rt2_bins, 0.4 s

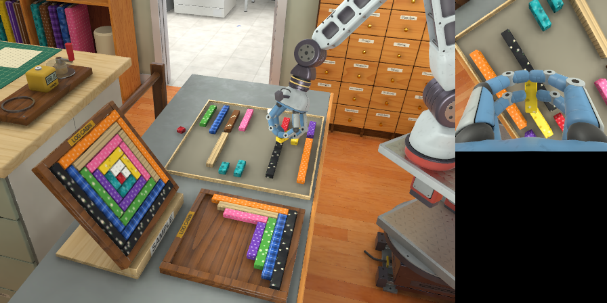R 769 -203 70, 37 9 -93, 24 -97 0, 0, tips 18 -9 131, 18 4 131, -18 15 131, -18 -16 131. Base. Camera 1444 629 758, -42 -70 -58, -87 50 2

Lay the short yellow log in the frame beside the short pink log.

0 189 169 128 128 126 73 255 128 128 128 128 128 128 128 128 128 128 128 128 128 128 128
